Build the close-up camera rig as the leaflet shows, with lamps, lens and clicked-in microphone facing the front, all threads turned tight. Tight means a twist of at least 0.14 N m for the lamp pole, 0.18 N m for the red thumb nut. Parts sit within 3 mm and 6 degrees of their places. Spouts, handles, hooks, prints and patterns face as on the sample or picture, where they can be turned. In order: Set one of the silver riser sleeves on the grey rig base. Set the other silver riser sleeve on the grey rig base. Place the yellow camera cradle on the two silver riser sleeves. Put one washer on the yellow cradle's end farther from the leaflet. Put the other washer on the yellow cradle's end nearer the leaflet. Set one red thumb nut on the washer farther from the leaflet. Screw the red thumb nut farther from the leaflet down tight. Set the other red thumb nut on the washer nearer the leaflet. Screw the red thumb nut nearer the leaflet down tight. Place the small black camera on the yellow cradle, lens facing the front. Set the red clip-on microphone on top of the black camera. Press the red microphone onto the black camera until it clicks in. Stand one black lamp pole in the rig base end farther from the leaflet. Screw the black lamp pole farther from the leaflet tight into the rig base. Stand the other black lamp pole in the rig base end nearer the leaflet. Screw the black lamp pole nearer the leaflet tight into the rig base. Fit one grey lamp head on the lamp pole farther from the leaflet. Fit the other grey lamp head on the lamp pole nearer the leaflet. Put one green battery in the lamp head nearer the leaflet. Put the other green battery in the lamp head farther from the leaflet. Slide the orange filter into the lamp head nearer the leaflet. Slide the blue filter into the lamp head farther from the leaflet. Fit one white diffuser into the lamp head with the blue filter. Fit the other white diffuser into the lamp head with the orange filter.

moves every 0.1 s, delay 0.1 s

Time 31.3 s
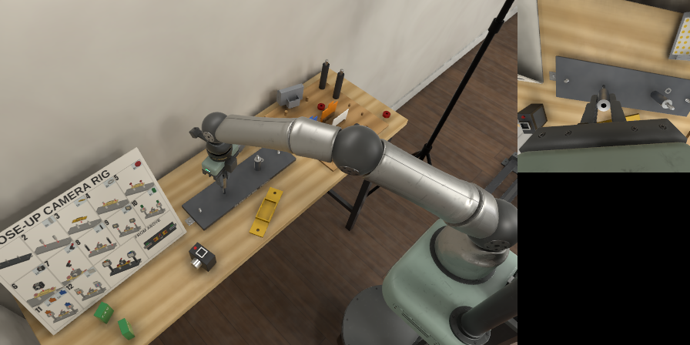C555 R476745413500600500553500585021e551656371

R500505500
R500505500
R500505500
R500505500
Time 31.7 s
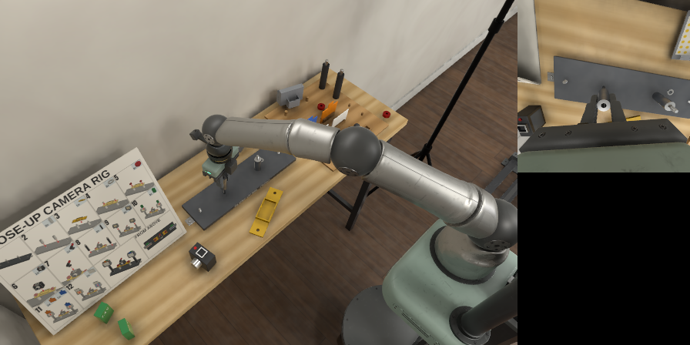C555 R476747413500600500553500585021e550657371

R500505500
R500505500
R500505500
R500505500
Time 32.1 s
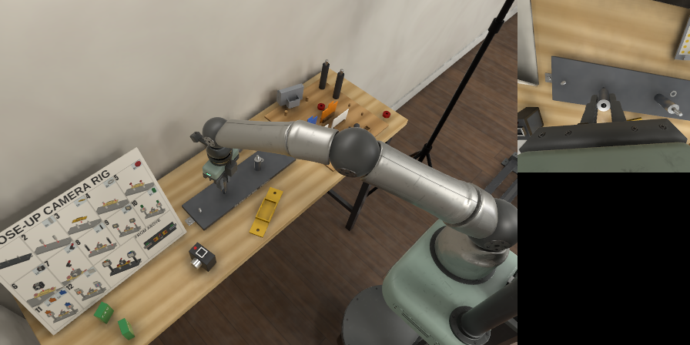C555 R476750413500600500553500585021e550658372

R500504500
R500504500
R500505500
R500506500
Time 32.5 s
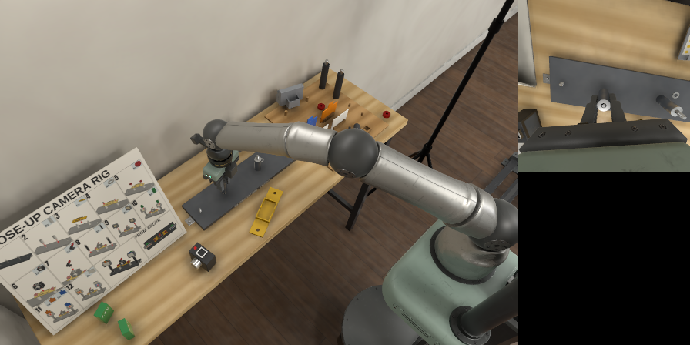C555 R476752413500600500553500585021e549659372

R500505500
R500505500
R500505500
R500505500
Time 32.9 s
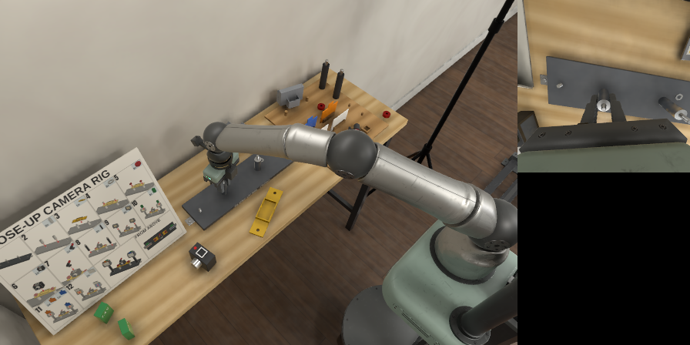C555 R476754413500600500553500585021e549660372

R500504500
hold
hold
R500501500500500500510
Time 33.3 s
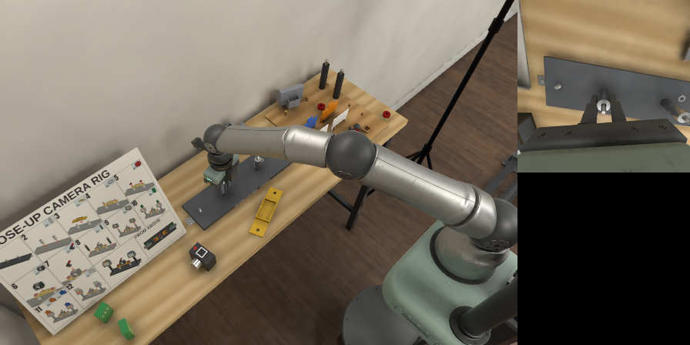C555 R476756413500600500553500585021e549661372

hold
hold
hold
R500493500
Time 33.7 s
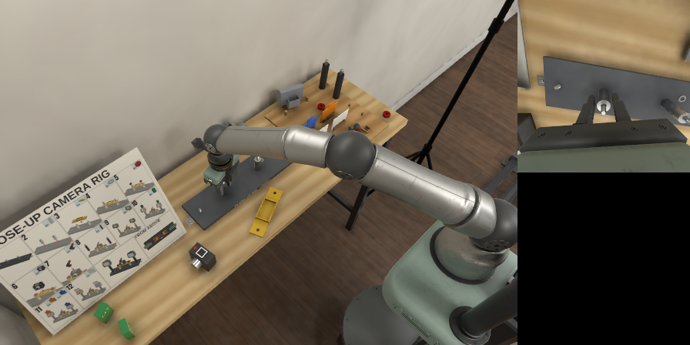C555 R476756413500600500553500585031e549661372

R500479500
R502465499500502500500
R506456497500507500500
R512460495500514500500
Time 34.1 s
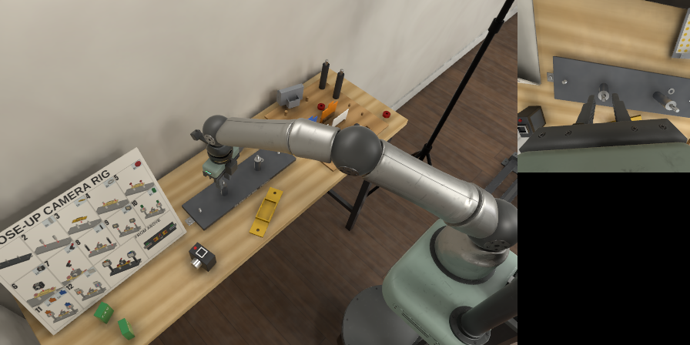C555 R477742412499600500557500582031e552653370

R519477492500523500500
R524495489500529499503e510480479
R525508488500531499500e507485478
R525515489500532500504e506488481
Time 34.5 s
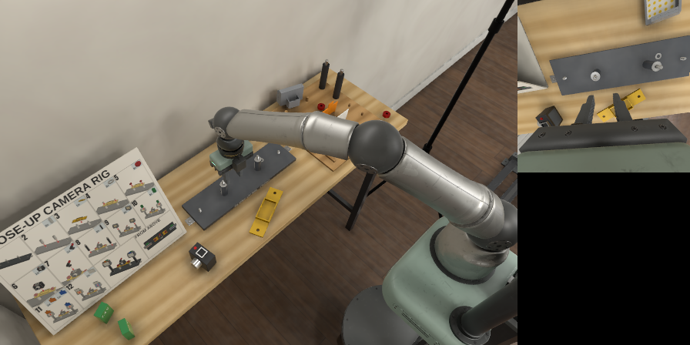C555 R487738408500600500585500552034e557644362

R526518490500532500500e505491483
R526519488500531500506e504493483
R525519488500531500500e503495483
R525519489500531500505
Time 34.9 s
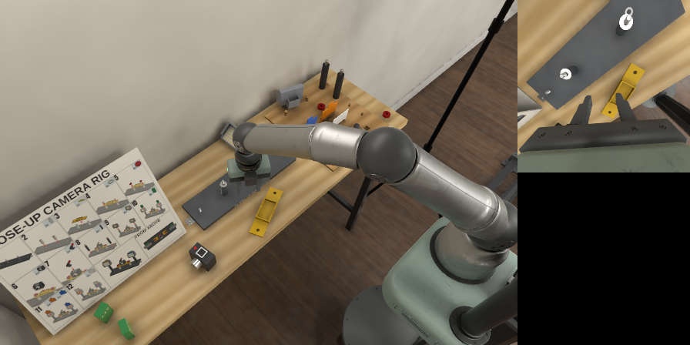C555 R498746403500600500600500506044e559640355

R525519489500530500500
R523518490500527500511
R516517493500520499500
R509514496499511499500
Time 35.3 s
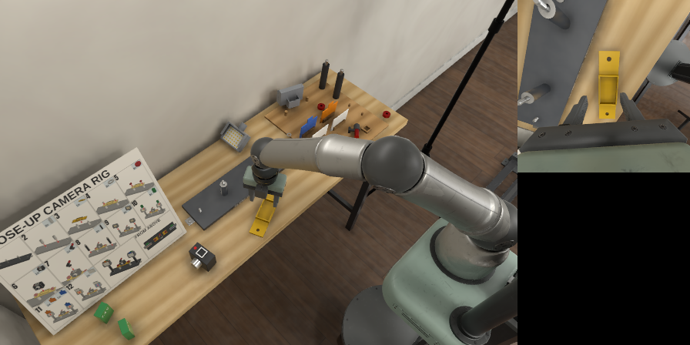C555 R508754399500600500594500466060e559640349

R504507498500504500500
R501502500500501500500
hold
hold
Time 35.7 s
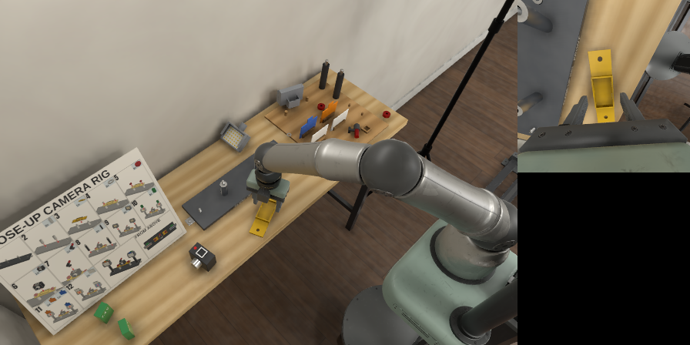C555 R509756398500600500593500462060e559640349

R500510500
R500519500
R499521501
R500516500
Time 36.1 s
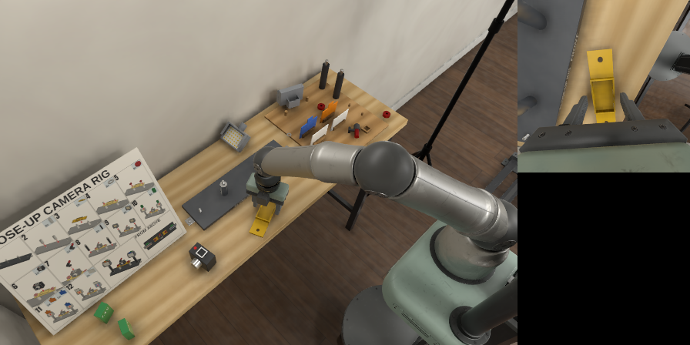C555 R509763398500600500593500462060e556644350

R500509500
R500503500
R500501500
R500501500500500500472
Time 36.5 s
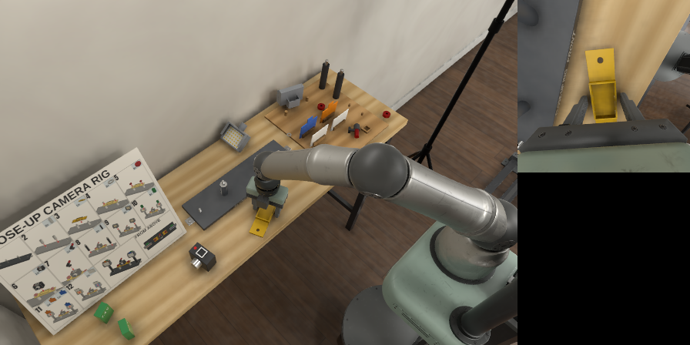C555 R509765398500600500593500462060e555645351

R500500500
hold
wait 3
R500486500
R499471502
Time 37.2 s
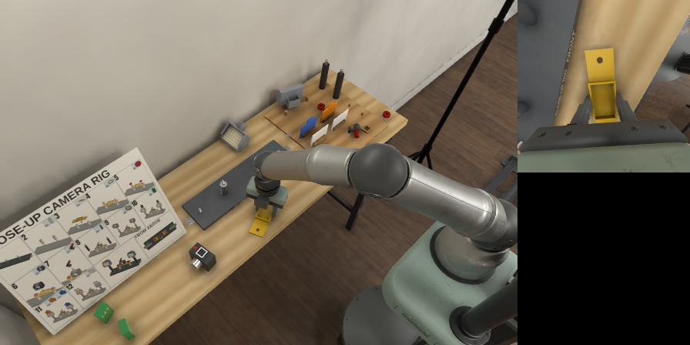C555 R509765398500600500593500462043e556644351

R496461506500503500500
R491458511500506500500e509488496
R486460517500510500500e503496500
R482466524500513500500
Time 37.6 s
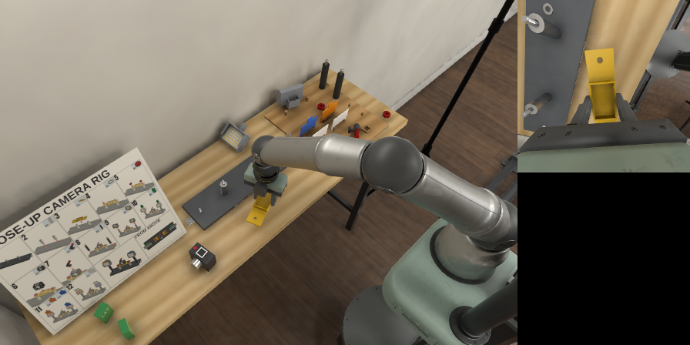C555 R506747402500600500590500457043e560639350

R478475531500515500500
R475485534500516500500
R474498534500516500500
R475508532500515500500
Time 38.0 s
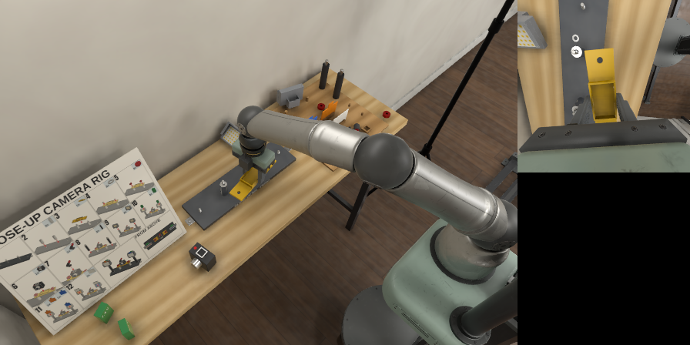C555 R496738416501600500577500437043e554647358

R482513524500510501500
R490513514500505501500
R496507505
R498502501501501500500
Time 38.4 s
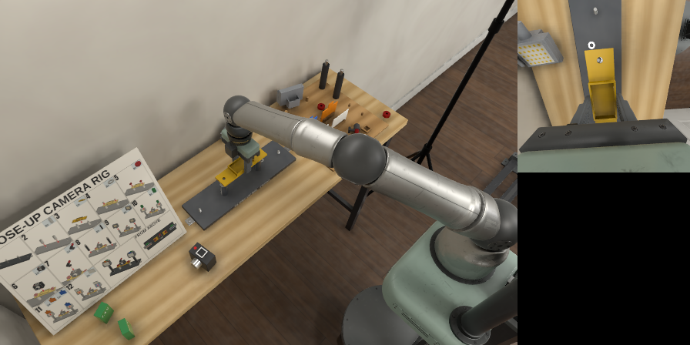C555 R489743425500600500568499427043e550655365

hold
R500500500500500500500
hold
R500502500
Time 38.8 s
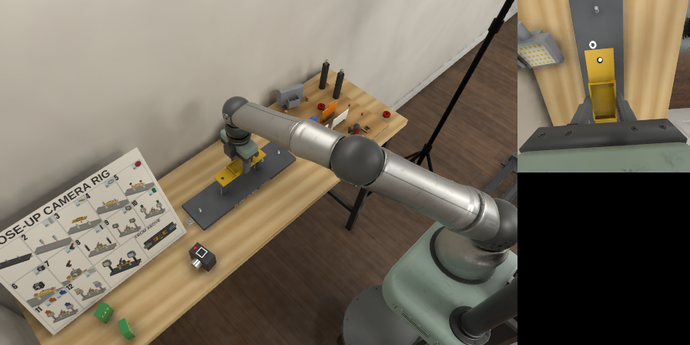C555 R489743425500600500568500427043e550655365

R500504500
R500505500
R500504500
R500504500
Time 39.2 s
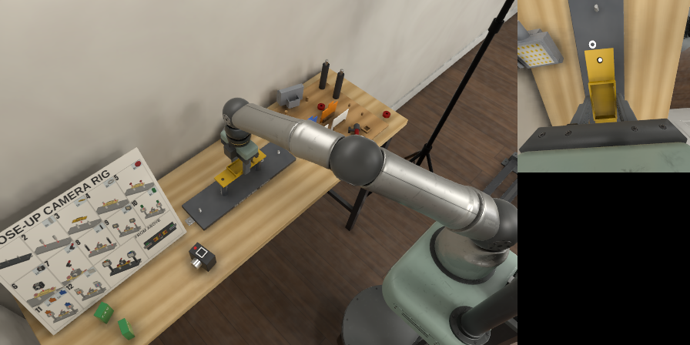C555 R489745425500600500568500427043e549656365

R500505500
R500505500
R500505500
R500505501
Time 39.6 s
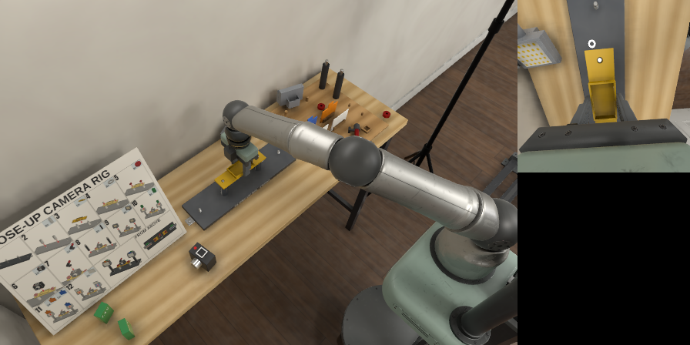C555 R489747425500600500568500427043e549657365

R500504500
R500504500
R501505500
hold
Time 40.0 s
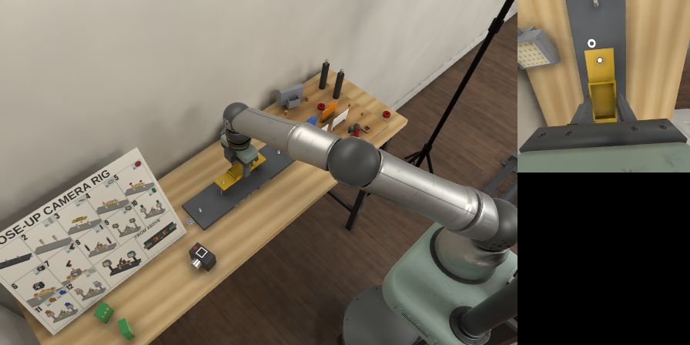C555 R489749425500600500568500427043e549658365

hold
hold
R500501500500500500510
hold
hold
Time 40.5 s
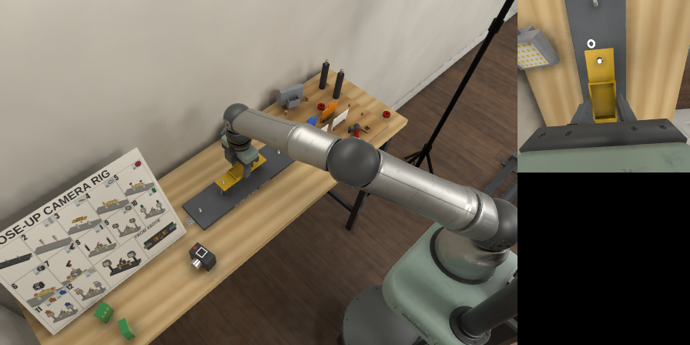C555 R489749425500600500568500427053e549658365

hold
R500491500
R500475500
R505464506e507485499
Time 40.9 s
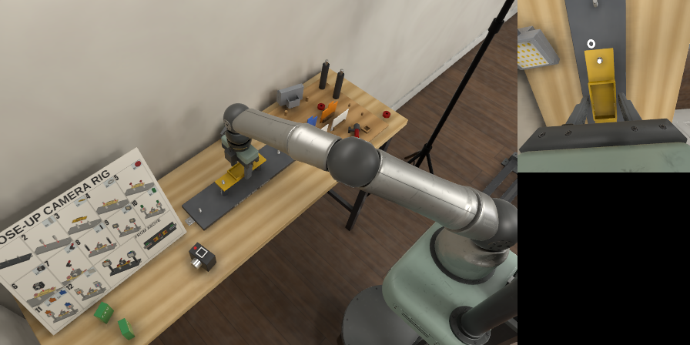C555 R489747425500600500568500427053e550656365

R514463517e510483504
R522476528e510486512
R528495536e508493518
R530511538500500500497e505499521
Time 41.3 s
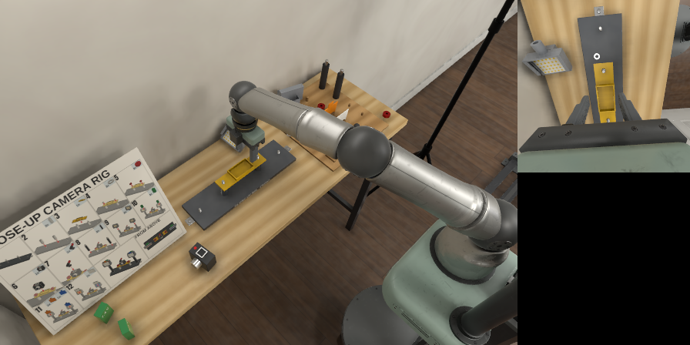C555 R496734434500600500568500427053e554650370

R531517538e504503523
R532518538500500500497e503505524
R531517538
R531518538500500500496
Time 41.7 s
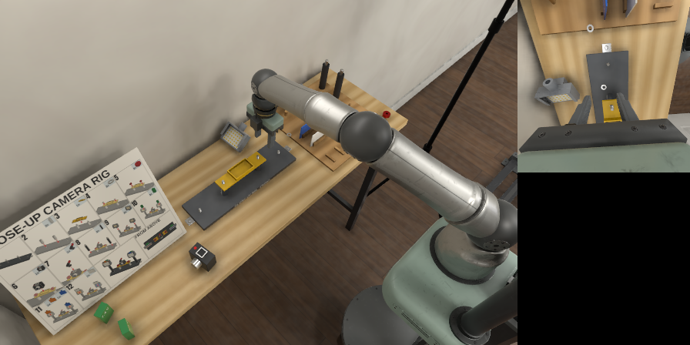C555 R510741451500600500568500427047e555652380

R531518538
R530519537500500500496
R529520536
R523522528500500500493
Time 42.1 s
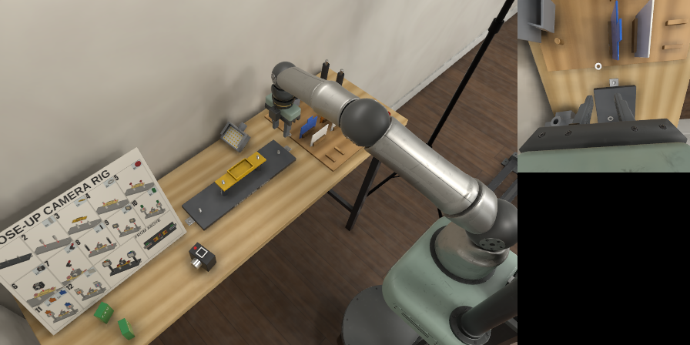C555 R524749468500600500568500427039e559656393

R512522515
R504517505
hold
R500501500
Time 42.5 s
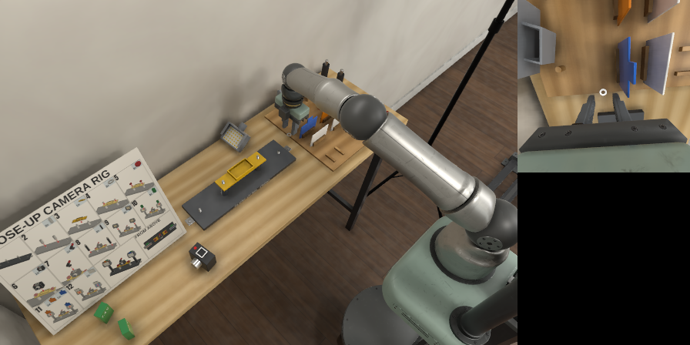C555 R529758474500600500568500427032e559660398

hold
hold
R501508501
R501515501501500500500e495510500
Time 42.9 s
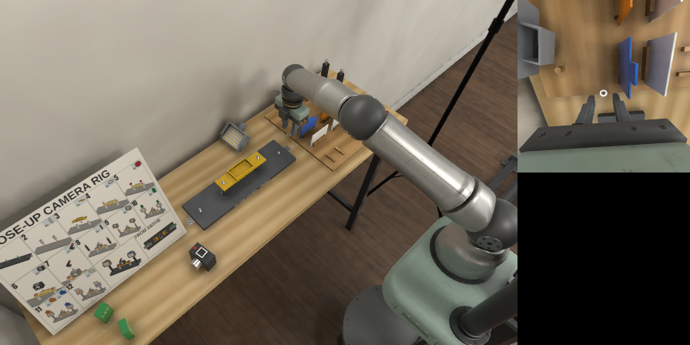C555 R529759474500600500568500427032e559661398

R500515501
R499510500
R500506500
R500503500
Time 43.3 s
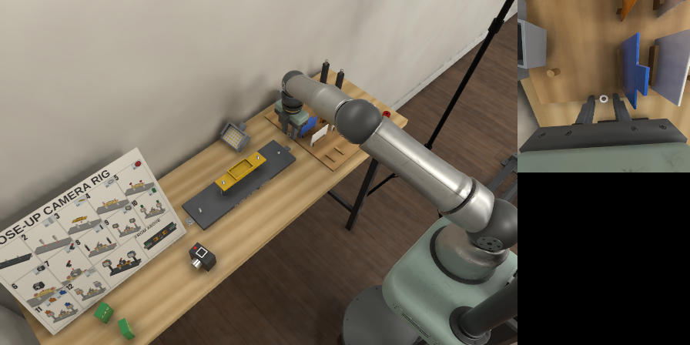C555 R529764474500600500568500427032e557664398

R500502500500500500475
hold
hold
hold
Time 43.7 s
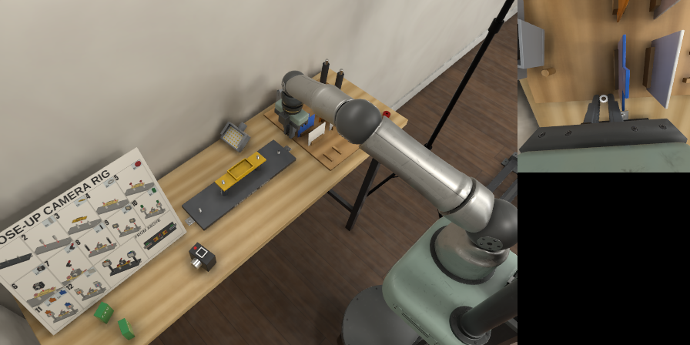C555 R529764474500600500568500427014e557664398

hold
hold
R498486498500498500500
R495470493500495500500
R487465481500485500500
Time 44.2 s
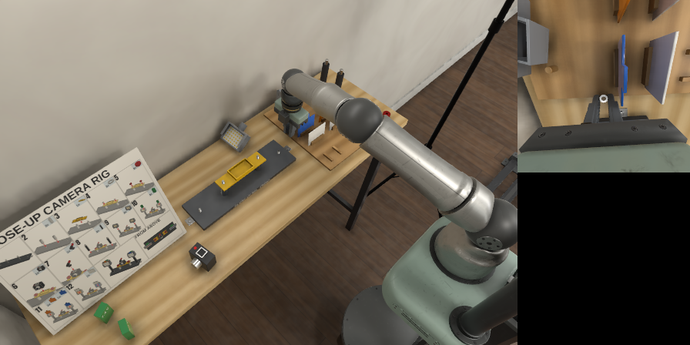C555 R528757473500600500571500429014e558660396

R478471470500476500500
R473478463500471499500
R471481460500468499500
R471483460500468500500
